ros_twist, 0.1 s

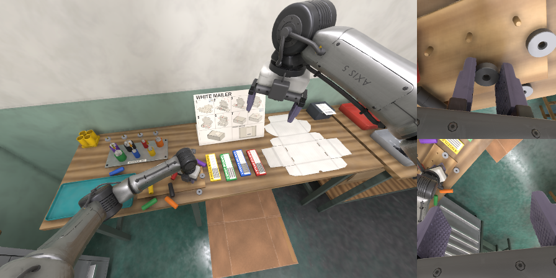R 582 19 491, 0 0 -100, 0 -100 0, 94. L 501 258 36, 0 0 -100, 9 -100 0, 26. Camera 230 32 740, 59 27 -76, 42 -91 0

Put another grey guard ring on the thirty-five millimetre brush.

right_twist: {linear: {x: 0.000, y: 0.000, z: 0.000}, angular: {x: 0.00, y: 0.00, z: 0.00}}
right_gripper: {position: 0.094}
left_twist: {linear: {x: -0.014, y: 0.120, z: 0.113}, angular: {x: 0.00, y: -0.01, z: 0.42}}
left_gripper: {position: 0.016}
